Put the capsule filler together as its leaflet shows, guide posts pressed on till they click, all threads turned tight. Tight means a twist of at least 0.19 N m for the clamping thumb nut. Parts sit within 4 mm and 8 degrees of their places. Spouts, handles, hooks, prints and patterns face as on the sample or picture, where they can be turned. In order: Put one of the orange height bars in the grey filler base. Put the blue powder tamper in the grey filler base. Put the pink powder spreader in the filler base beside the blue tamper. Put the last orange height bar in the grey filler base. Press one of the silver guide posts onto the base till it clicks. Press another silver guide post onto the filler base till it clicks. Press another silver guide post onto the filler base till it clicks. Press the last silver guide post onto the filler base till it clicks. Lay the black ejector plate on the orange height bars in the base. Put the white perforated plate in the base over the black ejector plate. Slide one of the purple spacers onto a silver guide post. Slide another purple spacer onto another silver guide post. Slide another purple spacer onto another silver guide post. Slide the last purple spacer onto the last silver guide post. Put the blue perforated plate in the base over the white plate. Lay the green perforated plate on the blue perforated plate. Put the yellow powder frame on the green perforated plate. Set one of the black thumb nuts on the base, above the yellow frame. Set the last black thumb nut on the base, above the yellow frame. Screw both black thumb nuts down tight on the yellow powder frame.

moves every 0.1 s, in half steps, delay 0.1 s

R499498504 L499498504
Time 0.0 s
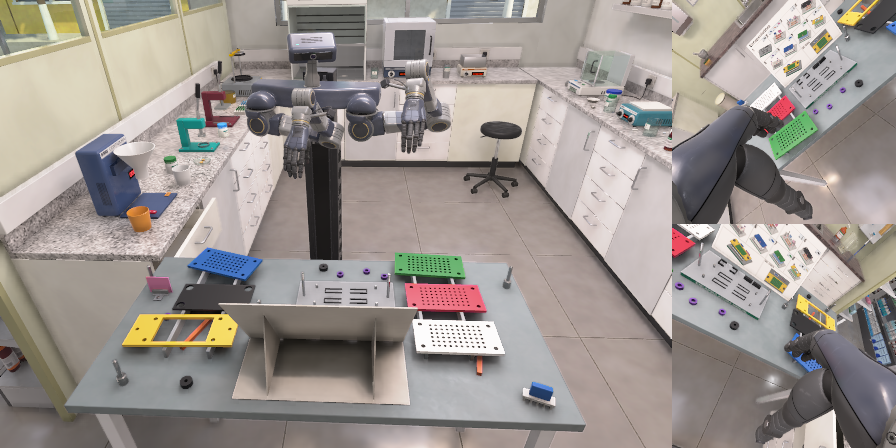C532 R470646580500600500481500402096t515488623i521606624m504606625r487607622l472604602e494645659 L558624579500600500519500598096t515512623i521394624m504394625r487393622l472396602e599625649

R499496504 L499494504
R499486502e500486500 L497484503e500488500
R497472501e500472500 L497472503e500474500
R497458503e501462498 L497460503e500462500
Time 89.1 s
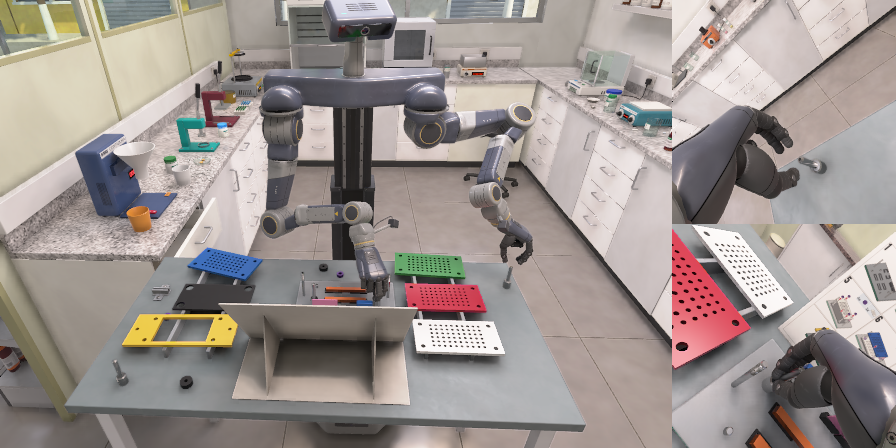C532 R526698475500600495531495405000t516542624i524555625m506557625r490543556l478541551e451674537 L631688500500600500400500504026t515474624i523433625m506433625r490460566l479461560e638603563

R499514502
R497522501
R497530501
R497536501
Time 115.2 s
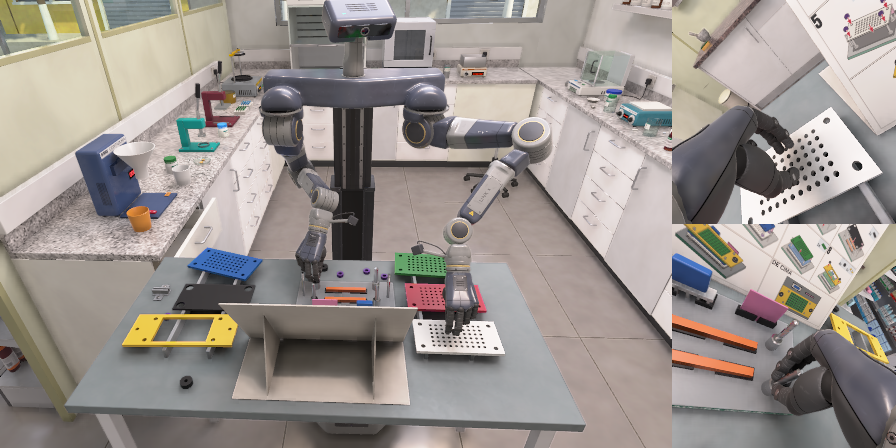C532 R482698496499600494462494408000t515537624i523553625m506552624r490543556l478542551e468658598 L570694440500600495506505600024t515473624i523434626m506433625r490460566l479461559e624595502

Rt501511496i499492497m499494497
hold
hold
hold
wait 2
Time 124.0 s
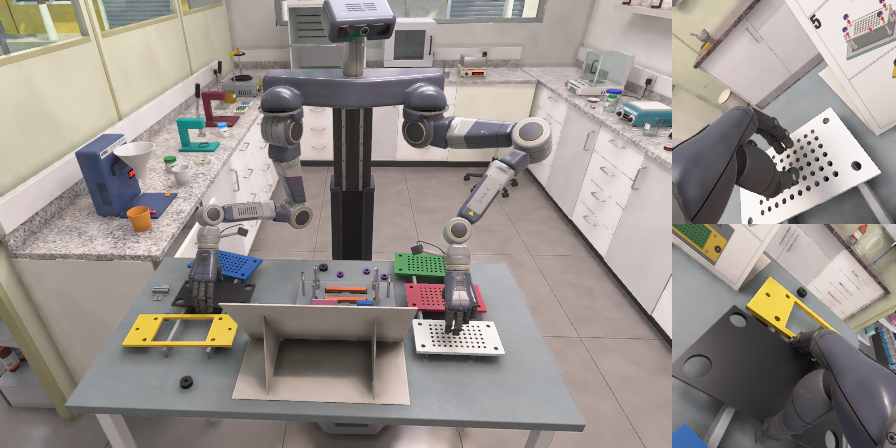C532 R408700483500600496494496400096t516487622i521611622m504607625r487609621l473599605e463675554 L569694440500600495506505600024t515473624i523434626m506433625r490460566l479461559e624595502

R561424503
R584444503
R597466504
R602482506
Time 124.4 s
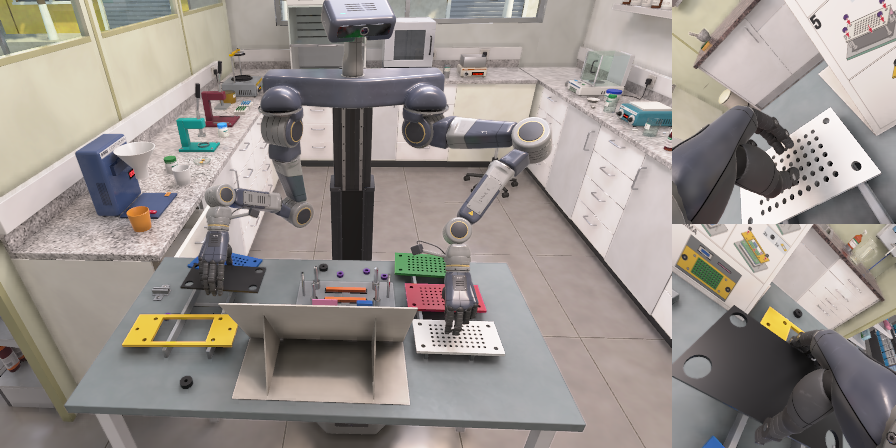C532 R423686483500600496494496400096t515487622i521611622m504607625r487609621l473599605e466674562 L570694440500600495506505600024t515473624i523434626m506433625r490460566l479461559e624595502

R605490504
R605492504e510480565
R603492504498500499500t497527504i499483505m501491501e503482556
R603492504
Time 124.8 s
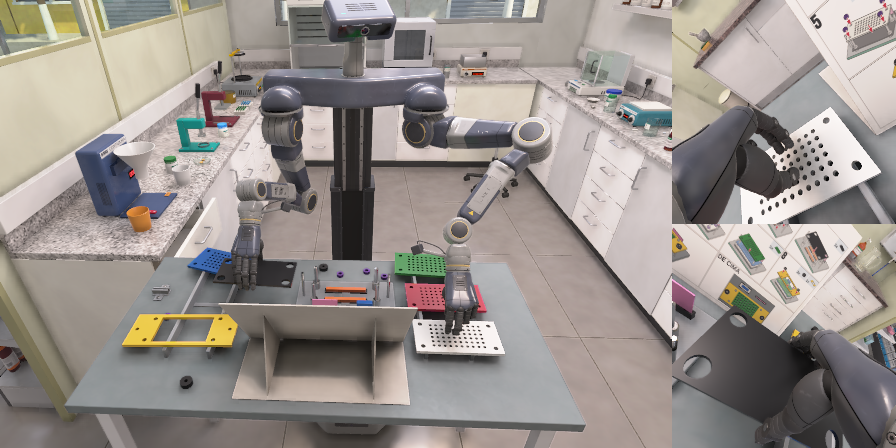C532 R446684484500600496494496400096t515487622i521611622m504607625r487609621l473599605e468670577 L570693440500600495506505600024t515473624i523434626m506433625r490460566l479461559e624595502

R606492503
R604490502
R603490504
R603492504
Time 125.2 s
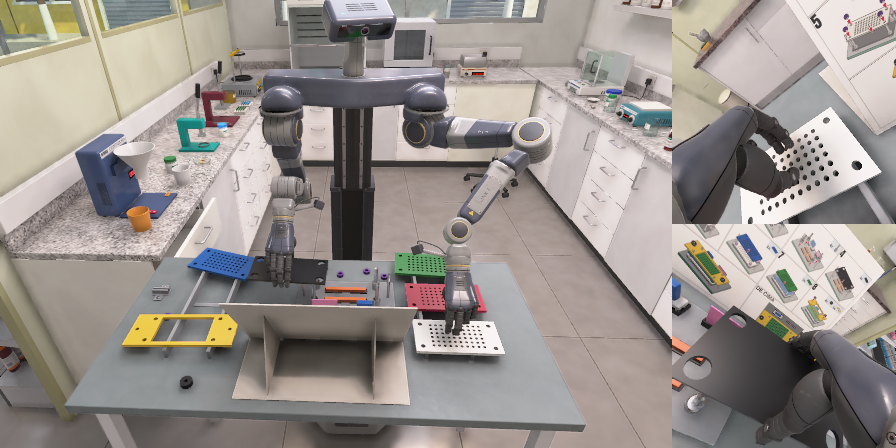C532 R469682484499600495494495400096t514487622i521611622m504607625r487609621l473599605e462670580 L570694440500600495506505600024t515473624i523434626m506433625r490460566l479461559e624595502

R603492504
R603492504
R599494504
R589500503
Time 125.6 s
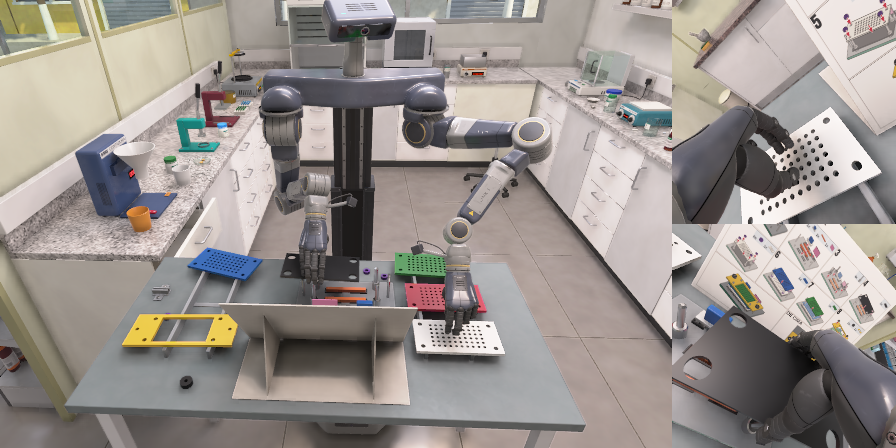C532 R492681485499600495494495400096t514487622i521611622m504607625r487609621l473599605e456674565 L570694440500600495506505600024t515473624i523434626m506433625r490460566l479461559e624595502

R561514503t499526504
R530528505
R509520505
R499506504
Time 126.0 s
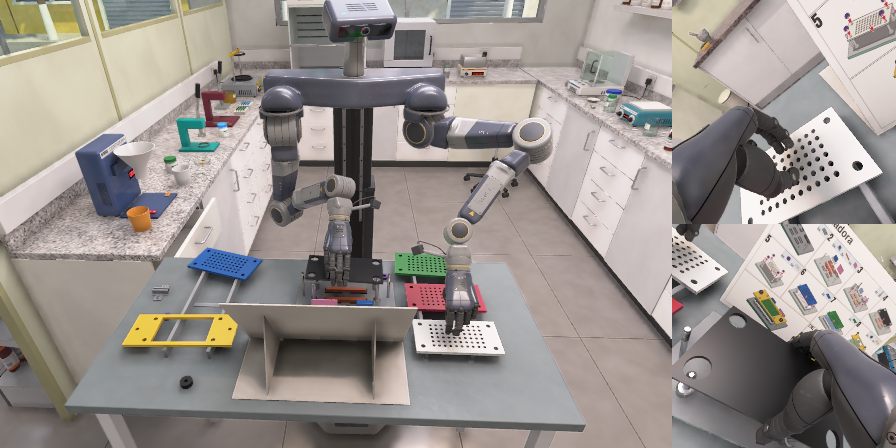C532 R504685485499600496494495400096t514487622i521611622m504607625r488609621l473600605e455675560 L570694440500600495506505600024t515473624i523434626m506433625r490460566l479461559e624595502

R497498501
hold
R498498499
R497506501502498494500
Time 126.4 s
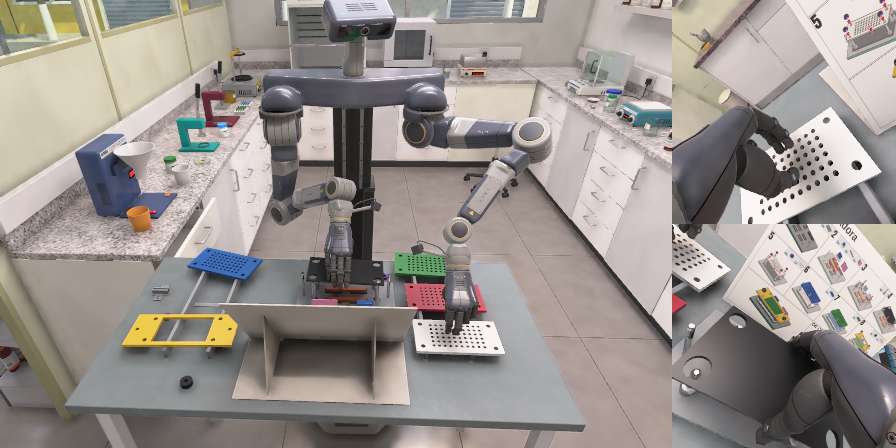C532 R504685485500600495494495400096t514487622i521611622m504607625r488609621l473600605e455675560 L570694440500600495506505600024t515473624i523434626m506433625r490460566l479461559e624595502

R497516503503498491500
R496530505
R497542503
R497548503
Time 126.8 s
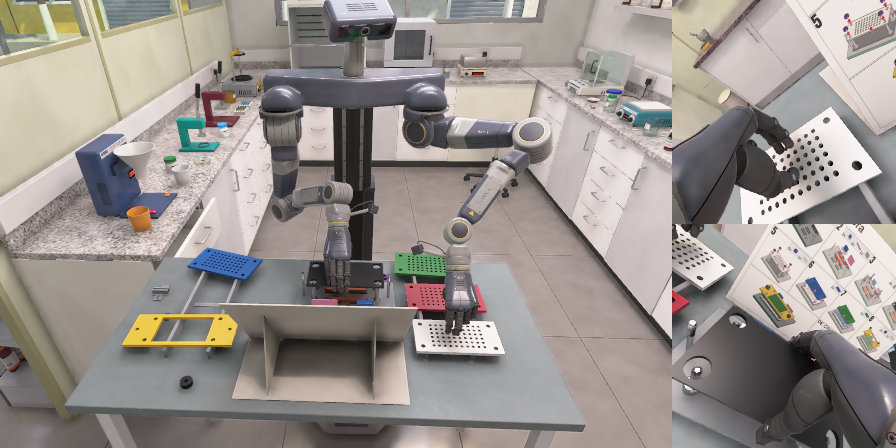C532 R504691485504600497495498400096t514487622i521611622m504607625r488609621l473600605e455674567 L570694440500600495506505600024t515473624i523434626m506433625r490460566l479461559e624595502

R497548503
R499538502
R499524502
R499516502499500497500
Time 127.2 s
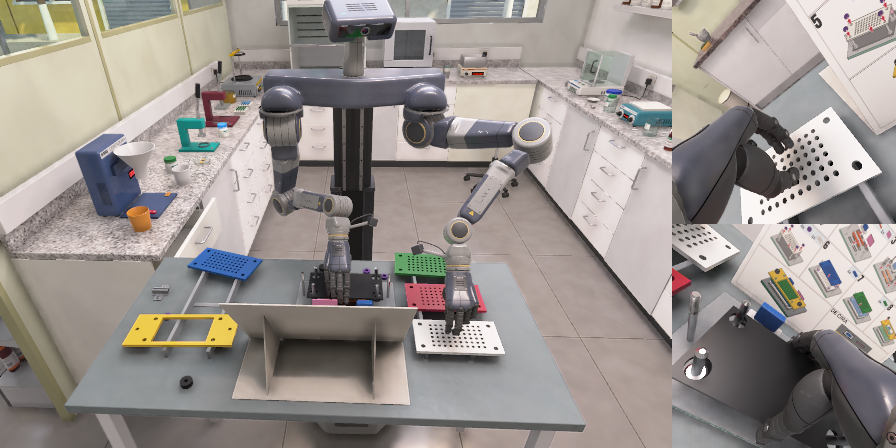C532 R504701485504600497495497400096t514487622i521611622m504607625r488609621l473600604e455672573 L570694440500600495506505600024t515473624i523434626m506433625r490460566l479461559e624595502

R499516504
R497514503t499525504i500483505m500490501r501492502
R497512501
R499506502
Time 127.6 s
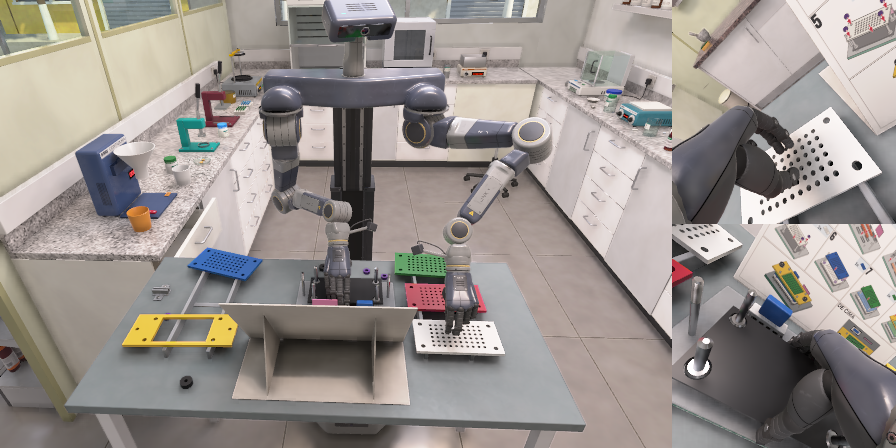C532 R504705485505600497495497400096t515487622i521611622m504607625r488609621l473600604e455672575 L570694440500600495506505600024t515473624i523434626m506433625r490460566l479461559e624595502

R499500502
hold
hold
Le509514510
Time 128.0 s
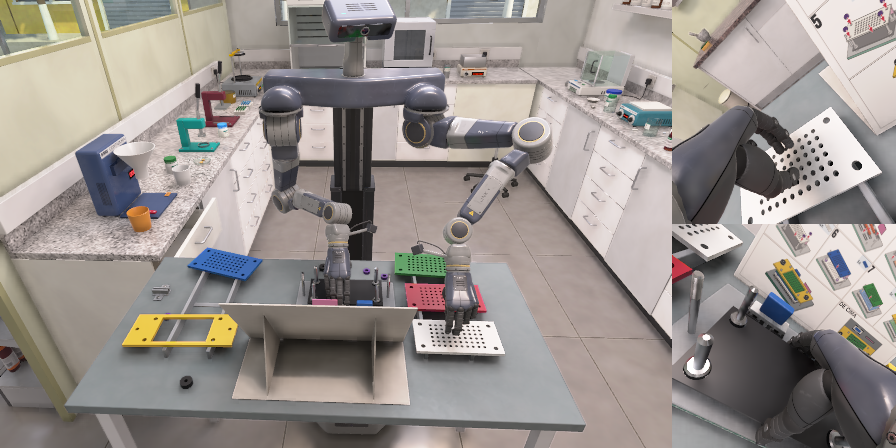C532 R504705485505600497495497400096t515487622i521610622m504606625r488608621l473601604e455672575 L570694440500600495506505600024t515473624i523434626m506433625r490460566l479461559e624595502

Le523542525
Le528564540
Le526572546
Le518576545
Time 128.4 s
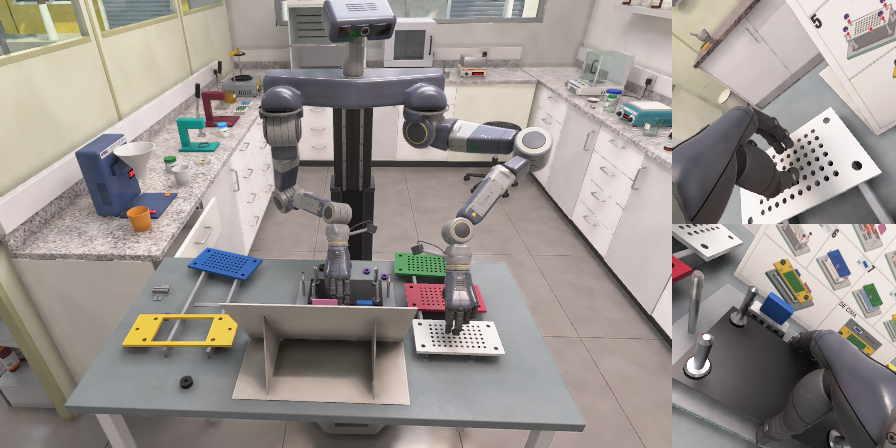C532 R504705485505600497495497400096t515487622i521610622m504606625r488608621l473601604e455672575 L570694440500600495506505600024t515473624i523434626m506433625r490460566l479461559e629607509

Le511580547
L497498501e504584548
Rt500524504r500493502 Le494586547
Le485586546
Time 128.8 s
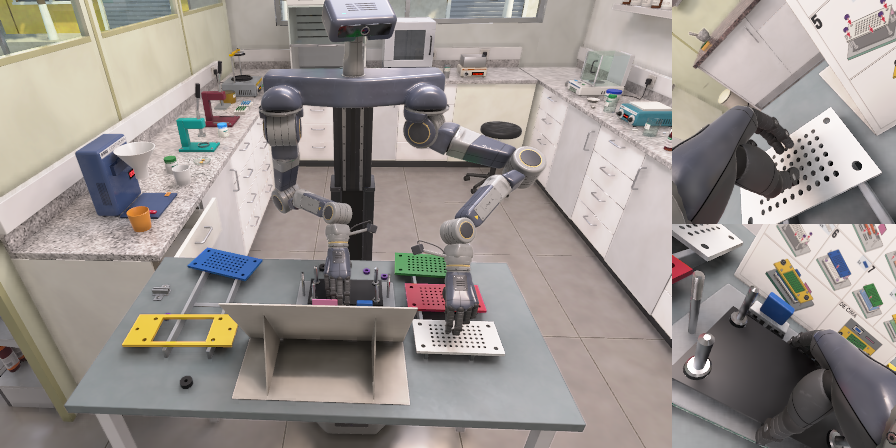C532 R504705485505600497495497400096t515487622i521610622m504606625r488608621l473601604e455671575 L570694440500600495506505600024t515473624i523434626m506433625r490460566l479461559e630625520

Le477586545
Le467586543
Le459584542
L497498501e449582539
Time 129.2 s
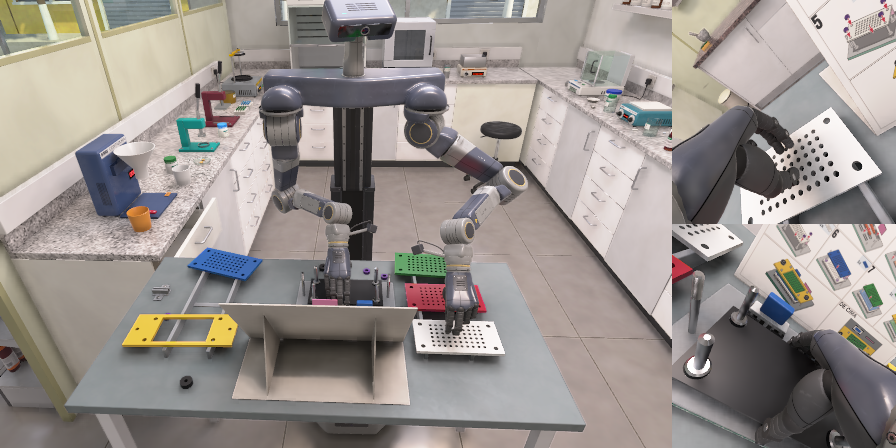C532 R504705485505600497495497400096t515487622i521610622m504606625r487608621l473601604e455671575 L570694440499600495506505600024t515473624i523434626m506433625r490460566l479461559e623644529

Le443578534
Le435572532
Le430566528
Le426558522
